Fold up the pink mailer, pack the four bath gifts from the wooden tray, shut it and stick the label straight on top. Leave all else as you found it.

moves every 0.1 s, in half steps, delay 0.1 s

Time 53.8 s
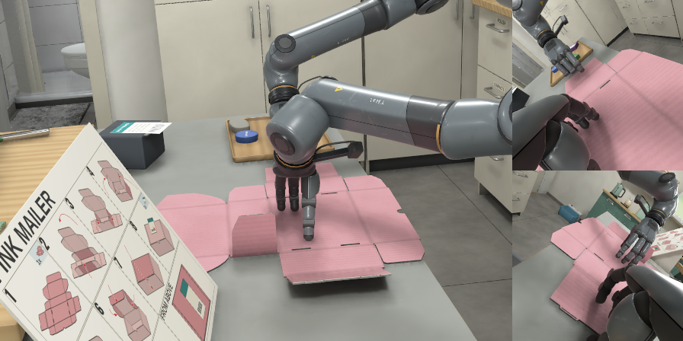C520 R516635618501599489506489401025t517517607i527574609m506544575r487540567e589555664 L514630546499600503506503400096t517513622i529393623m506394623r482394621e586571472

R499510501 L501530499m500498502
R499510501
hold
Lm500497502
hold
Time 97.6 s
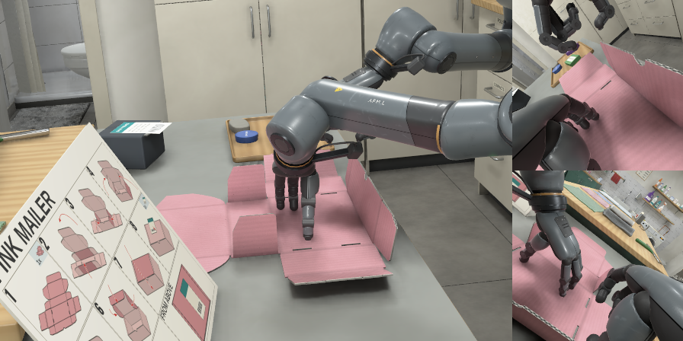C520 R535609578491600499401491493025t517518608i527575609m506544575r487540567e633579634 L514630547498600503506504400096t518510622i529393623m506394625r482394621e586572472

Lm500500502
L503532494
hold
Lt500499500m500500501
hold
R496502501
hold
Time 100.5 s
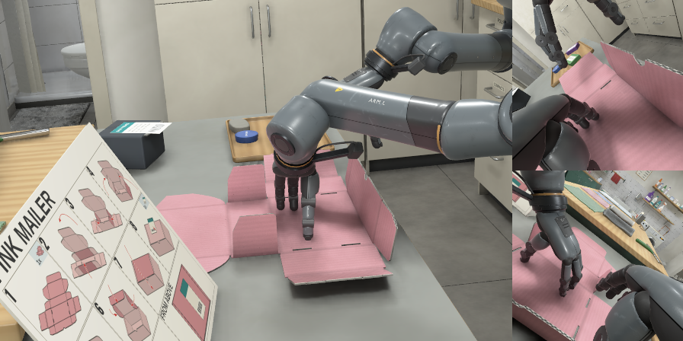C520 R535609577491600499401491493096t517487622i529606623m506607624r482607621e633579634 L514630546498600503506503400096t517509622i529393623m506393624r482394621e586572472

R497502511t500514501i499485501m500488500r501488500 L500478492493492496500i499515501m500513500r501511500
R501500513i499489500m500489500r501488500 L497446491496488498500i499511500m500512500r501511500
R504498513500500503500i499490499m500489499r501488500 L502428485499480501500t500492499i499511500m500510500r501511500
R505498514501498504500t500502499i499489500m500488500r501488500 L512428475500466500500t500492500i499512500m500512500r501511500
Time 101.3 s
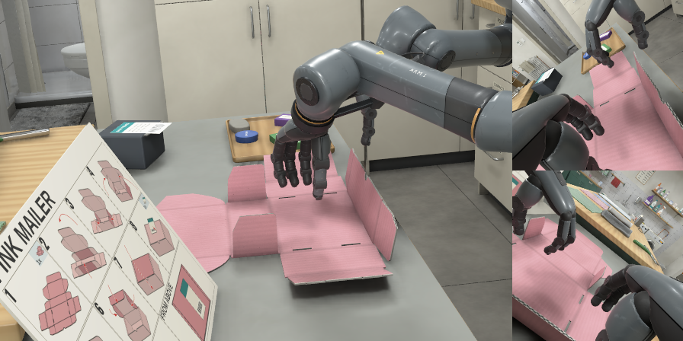C520 R535609583489599499401489490055t517506624i526577625m506580625r485578621e637576639 L518611538499600500542501409046t516484624i526423625m506419625r484420621e597572463

R502498520500498503500t500503500i500496500m500499500 L530480461500450500500t500501500i500501500m500501500
R503498521500498503500t501512499i499492499m500494499 L531484463500450500500t501488498i499507499m500504499
R505500520500498503500t500503500i500501500m500499500 L534488463500452503500t500499500i500500499m500502500
R504500519501498504500t500508499i500498499m500498499 L538490465501452504500t501493499i500504499m500503500
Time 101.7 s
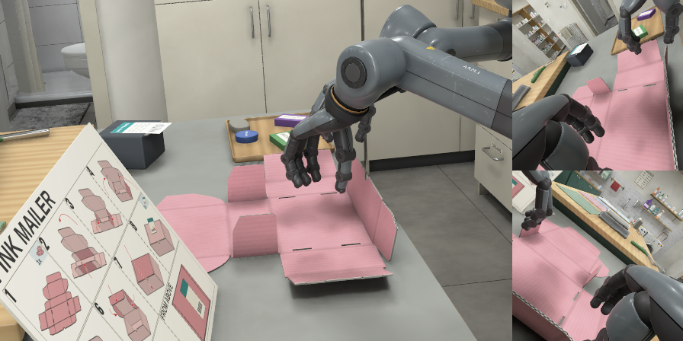C520 R536609587487599499401487489041t517516623i526572625m506575624r485576621e640573642 L524607529499600501573501432041t517482624i526426625m506423624r485424621e613575462

R502500517t499498500i500505500m500502500 L539494466501452507500t500504501i500496501m500501501
R502500517500500503500 L544498468502452511500
R502500514 L545500469502452511500
R504500513500498503500 L548502469501452513500e607494556
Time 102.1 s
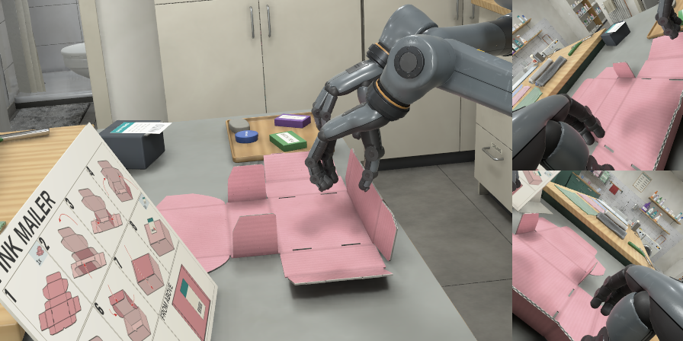C520 R536608591485599499402485488038t517520623i526574624m506575624r485576621e642571644 L532605521493600502593507463038t517480624i526426625m506425625r485424621e633577467

R501500513 L545502472501456513500e603486563
R500500511 L542502475502460511500e590480561
R501500507 L530504483501470507500e561484545
L514504492
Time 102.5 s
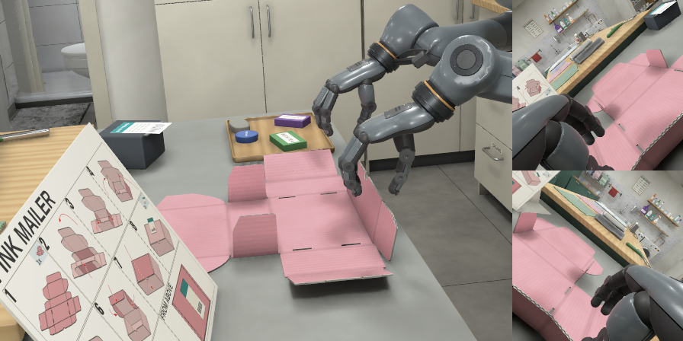C520 R537608594483599498402483487040t517518623i526575624m506575624r485576621e644568646 L542605515484599500599516496040t517481624i526425625m506425625r485424621e655574480

hold
L497502500500500500500
R500500500 L499502501
hold
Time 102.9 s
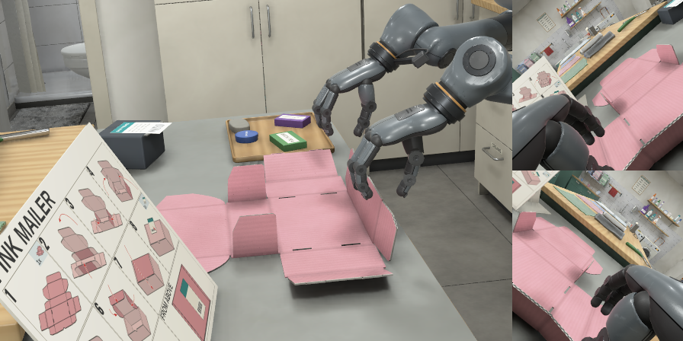C520 R537608594484599499402484487040t517518623i526575624m506575624r485576621e644568647 L544605513483598499598517502040t517481624i526425625m506425625r485424621e658573482

hold
hold
R501498499
R503496500
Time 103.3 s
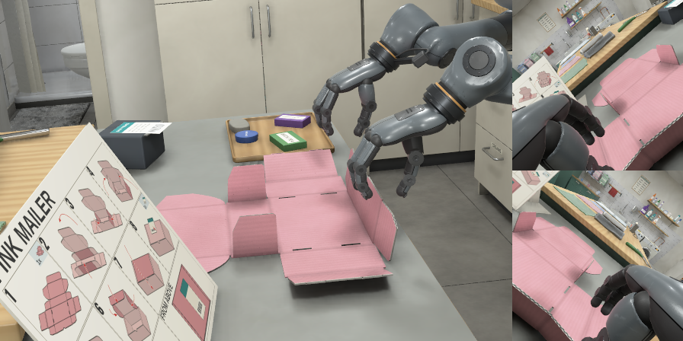C520 R537608594484599499402483487040t517518623i526575624m506575624r485576621e644568647 L544605514483598499598517502040t517481624i526425625m506425625r485424621e658573482

R503498500
hold
hold
hold
R501514499499502501500t500506500i500496500m500495500r501494500 L501514499500496500500t500494500i499506500m500506500r501506500
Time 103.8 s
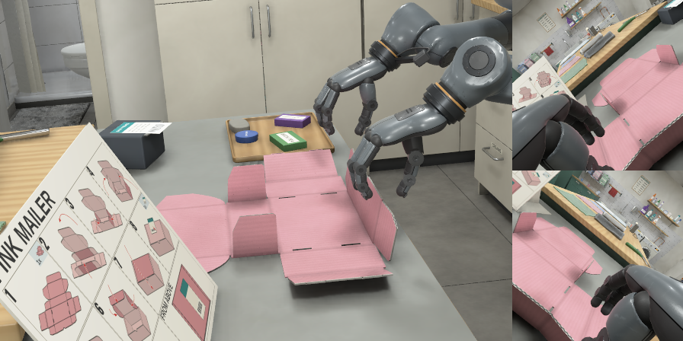C520 R538608594484599499402483487040t517518623i526575624m506575624r485576621e645568647 L544605514483598499598517502040t517481624i526425625m506425625r485424621e658573482

R503528500499506501500t500510500i499490500m500490500r501490500 L503528500500494500500
R504534502499510501500t501507499i500497500m500499500r500495500 L504532502501492501500t500494500i499507500m500506500r501506500
R504534499499510501500t500499500m500500501 L503534500501492501500t500495500i499506500m500506500r501506499
R504534499497508500500t500502500i500497500m500497500r500497500e511504482 L503536500501492501500t500496499i500504499m500502499
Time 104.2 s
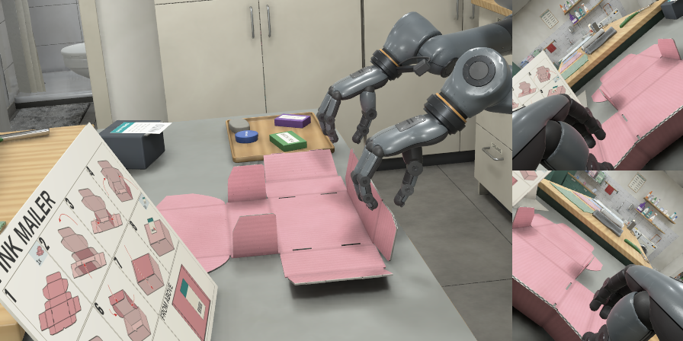C520 R538613594483598498402482492026t517526623i525568624m506568624r486568621e647569643 L544610514482598499598518506029t517476624i526431625m506431625r485430621e660573485

R503534500497508500500t500501501i500496500m500495500e508504485 L503534500501492501500t501487497i499508498m500504499
R503534500499508501500t500503501m500495500e511504479 L503532500501492501500t500499499i500502499m500501499r500501500
R503530500499508501500t500505499i500498499r500499500 L503530500501494501500t500493498i500505499m500503499
R503518500t501517495i499491498m500495498 L501518499t499504501i500497501m500500501
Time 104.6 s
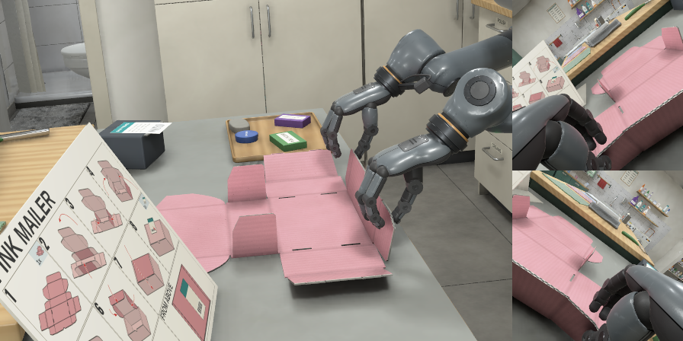C520 R539620594482598498402482498023t517527624i525567624m506566624r486565621e650570639 L545618514482598498597518513014t518467622i525438624m506435624r486434621e662573489

Rt500503499i500499500m500499499
Rt501508498i500497499m500497499 L500500500m500499501
Rt499492502i500504501m500502501
Ri500502501m500502501
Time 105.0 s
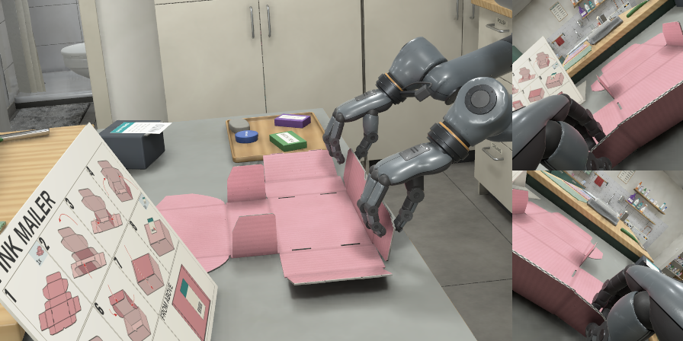C520 R539623594482598498402482500011t517535622i525563623m506563623r486565621e650570637 L545620513481598499597519514019t517470623i525435625m506435625r486435621e662572490

R500500500t499495502m500499501r500497500 L500500500t500498501i500503500m500504500r500502500
Rt500501501i500498500m500496500r500495500 Lt500496501i500505500m500506500r500504500
Rt500503501i500496500r500495500 Lt500495500i500505500r500504500
Rt500504500m500495500r500495500 Lt500494500i499505500m500506500r500505500
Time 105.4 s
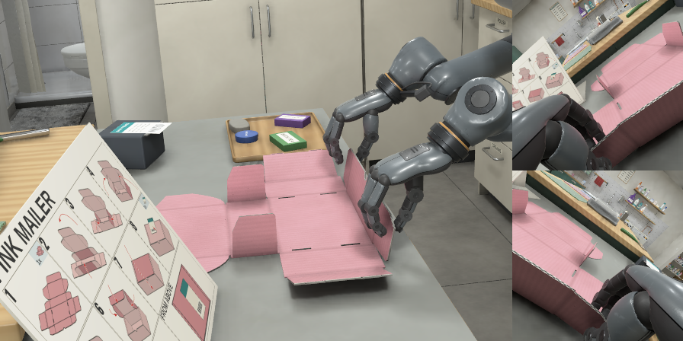C520 R539623594482598498402482500016t517531623i525564624m506562624r486563621e650570637 L545620513481598499597519514015t517469624i525437625m506438625r486436621e662572490

Rt500504500i500497500m500496500r500495500 Lt500494500i499505500m500506500r500505500
Rt500505500i500496500m500496500r500495500 Li499506500m500506500r500505500
Rt500504500i500496500m500495500r500495500 Lt500494500i499506500m500506500r500505500
Rt500504500i500496500r500495500 Lt500498499i500502499m500501499r501506500
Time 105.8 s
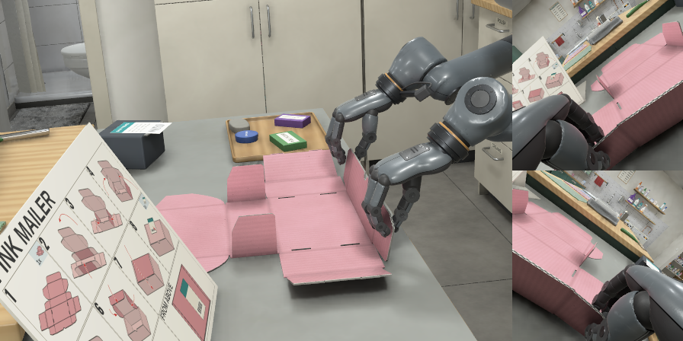C520 R539623594482598498402482500006t517535624i525560624m506557624r487557621e650570637 L545620514481598499597519514002t516463624i524444625m506445625r486442621e662572490

Rt500505500i500496500m500495500 Lt502486495i500506497m500504498r501507500
Rt501500500i500496500m500500499 Lt504474488i499512493m500507495
Rt500500499i500496500m500501499 Lt505467483i499517491m500510494r500506498
Rt501508498i500498499m500497499r500497500 Lt504469484
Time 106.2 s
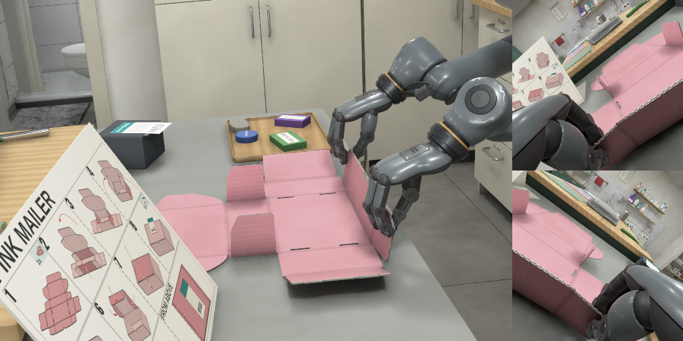C520 R539622594482598498402482500001t517538624i524555625m506554625r487552621e650570637 L545620514481598499597519514000t517461623i524446624m506447625r487448621e662572490

Rt502521492i499492496m500493498 Li499518492r500506497
Rt504532486i499486493m500490496 Lr500505498
Rt504533483i499483491m500489494
Rt505532484m500488494
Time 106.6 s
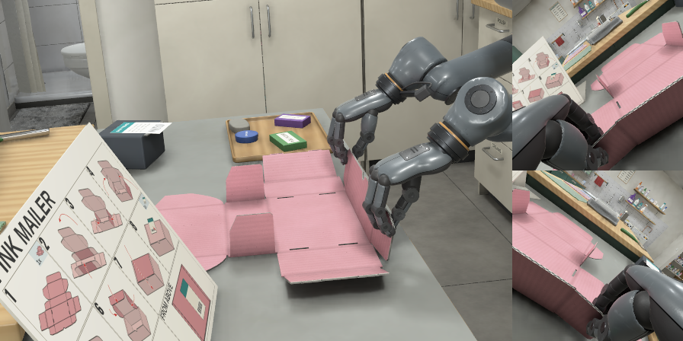C520 R539623594482598498402482500000t517540623i524555624m506554625r487549621e650570637 L545620514481598499597519514000t517460623i524446624m506447624r487449621e662572490

Rt505531484
Ri499483492
hold
R500500500501498499500 L499500499499502499500
R492498497504480499500 L492500500497520497500
R483498494507460499500 L483498499494538497500
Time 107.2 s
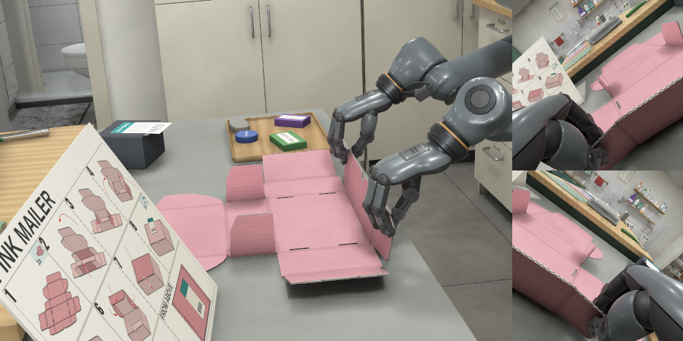C520 R539623594482598498402482499000t516541623i524555624m506554625r487549621e650570637 L545620514482598498597518513000t517460623i524446624m506447624r487449621e662573489

R478496491507452496500 L479498498493546496500
R478496488507452496500 L479498501492548494500
R481496485507452496500 L479496503492548494500
R484498482506452495500 L480498505495548494500
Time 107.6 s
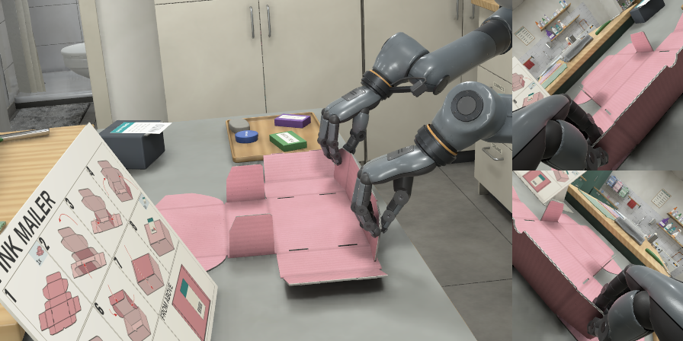C520 R535622593484599499407485467000t516541623i524555624m506554625r487549621e636566654 L541620513484599499597515480000t516460623i524446624m506447624r487450621e652572470

R485498481506450495500 L480498508496548496500
R485498478504450496500 L481500509495548494500
R487500477503452494500t506530485m500487493 L483500511496550493500m500509496r500506497
R488500478504452493500 L484502512496550493500
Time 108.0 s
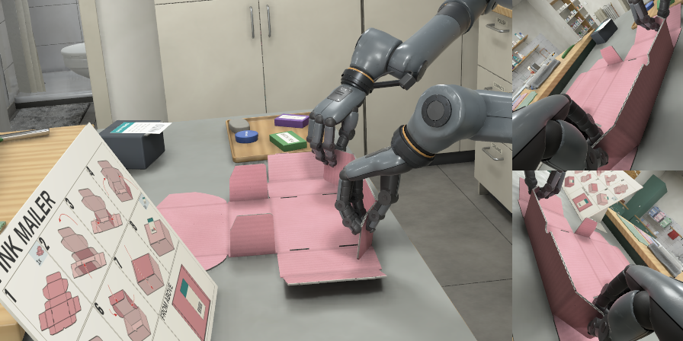C520 R531621590488599499425490434000t515541623i524554624m506555625r487549621e616556668 L536619514487599499584510446000t516460623i524446624m506447624r487449621e635565451

R489500480506452495500 L484502512497548494500
R489502480504452496500 L487502512497548494500
R491500478502452496500 L488502514496548496500
R492500480502452496500i499485493m500485492 L491502514496546496500
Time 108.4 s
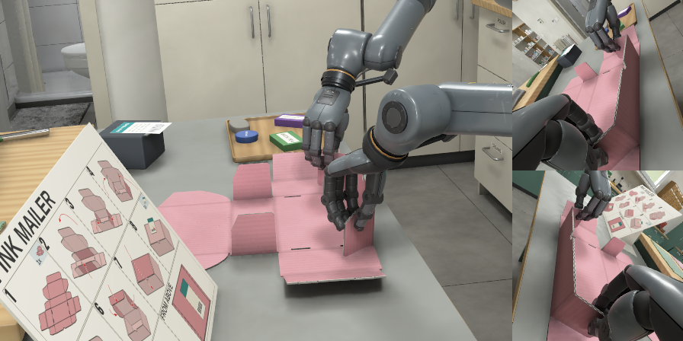C520 R528621586491600500454496411000t515541623i524553624m506555625r487549621e595544673 L533619517491600499558505418000t516460623i524446624m506447624r487450621e615554439

R495500477503452497500 L494502514497548497500
R497500476504454499500 L495502515497548497500
R499500476504452499500 L497502517496548498500
R502498476503452500500 L498502518496548498500
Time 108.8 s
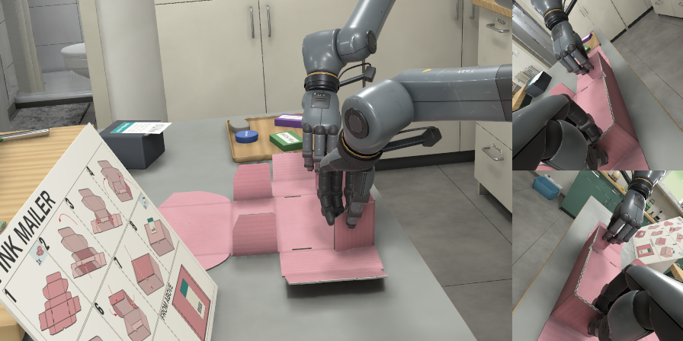C520 R527622581493600500489499401000t516541623i524553624m506555625r487549621e579536670 L531619520493600499525501403000t516460623i524446624m506447624r487450621e600547437

R504498475503452500500 L501502518497548500500
R504500477503454500500 L502502517497546500500
R502500485503470500500 L502502511499530499500
hold
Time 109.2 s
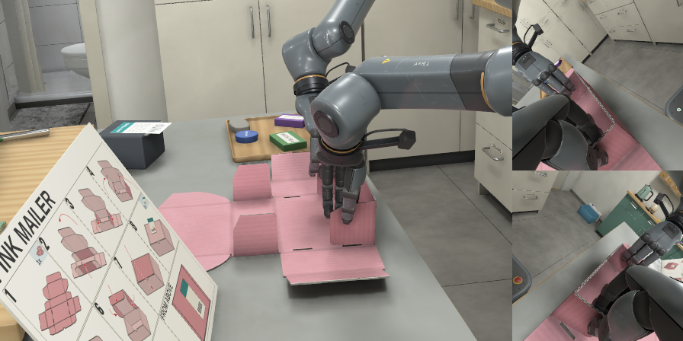C520 R527621577493600500526502403000t516541623i524553624m506555625r487549621e569536664 L531619524493600500489499401000t516460623i524446624m506447624r487450621e589545441

R501498504499518499500t507530485m500484491 L502502493500482500500
R500498514496540498500 L502502485501460501500
R498500518497548500500 L502502482504450502500
R498500518497550500500 L504502480504450502500
